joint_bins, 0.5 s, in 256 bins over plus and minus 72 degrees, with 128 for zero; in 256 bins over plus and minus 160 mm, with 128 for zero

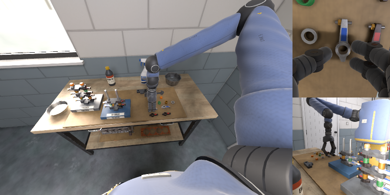R joints 112 38 -125 127 -64 2 4, 596 -189 51, 0 0 -100, -98 17 0, 28, tips 0 -26 177, 15 25 178, -15 25 178. Torso joints 698. Base. Head -15 45. Camera 134 -27 656, 68 -18 -72, -26 -97 0

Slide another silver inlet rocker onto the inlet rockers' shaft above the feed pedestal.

125 128 127 127 129 125 127 48 128 128 128 128 128 128 128 128 128 128 128 128 128 128 128
